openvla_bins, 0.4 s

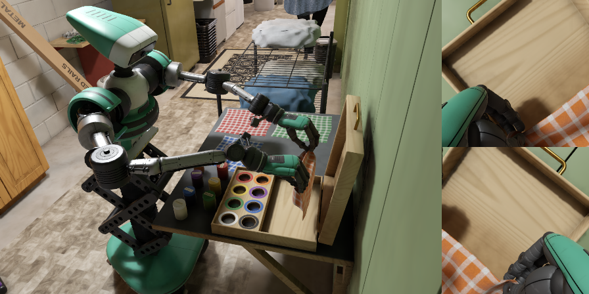R 229 105 973, 54 72 44, 84 -39 -39, 0, tips 15 37 126, 21 50 126, 4 50 127, -13 47 122, -27 49 109. L 292 4 1121, 47 84 26, -74 22 63, 1, tips 14 -41 122, 21 -57 125, 5 -58 125, -12 -53 122, -27 -55 109. Base. Camera 837, -8 -83 -55

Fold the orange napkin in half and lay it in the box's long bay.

96 127 139 128 124 135 0 128 128 128 128 128 128 128 128 128 128 128 128 128 128 128 97 127 138 134 124 134 0 128 128 128 128 128 128 128 128 128 128 128 128 128 128 128 128 128 128
